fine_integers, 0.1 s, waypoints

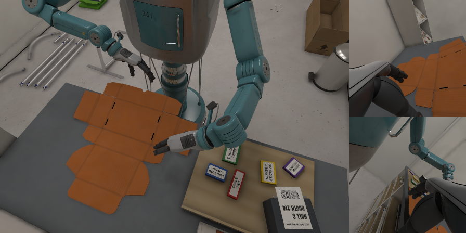R 282 -38 861, 6 30 -95, 18 94 30, 96, tips 15 -12 123, 21 106 124, 4 107 125. L 547 206 883, -19 -34 -92, -64 75 -15, 96, tips 15 12 123, 21 -106 124, 4 -106 125. Base. Camera 797 321 1499, -49 -20 -85, -34 94 -3
28191,-3815,86088,2917,30553,4716,9600,1511,-1218,12302,2095,10551,12428,404,10666,12505,54680,20590,88295,9380,-26549,3807,9600,1469,1202,12253,2113,-10597,12412,380,-10599,12506,0,0,0

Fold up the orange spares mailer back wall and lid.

29383,-2760,88236,2010,30937,3436,9600,1500,-1198,12309,2098,10677,12381,431,10753,12553,54473,22954,88682,9882,-25098,4440,9600,1482,1107,12354,2122,-10561,12426,376,-10621,12502,20,74,2
